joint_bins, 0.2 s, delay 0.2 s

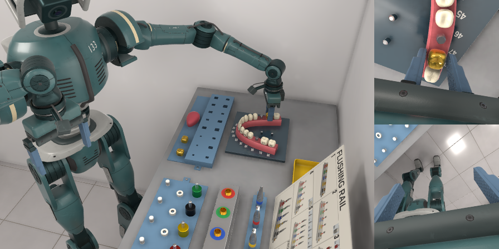R joints 126 54 -100 118 -62 98 -116, 358 -213 370, 0 0 -100, 0 -100 0, 110. L joints 59 69 -76 57 89 -72 26, 434 603 54, 0 1 -100, -65 76 0, 32. Torso joints 500. Base. Camera 982 -467 923, -54 58 -62, 74 67 -3

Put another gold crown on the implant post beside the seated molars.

128 128 128 128 128 128 128 255 130 146 130 166 125 122 131 82 128 128 128 128
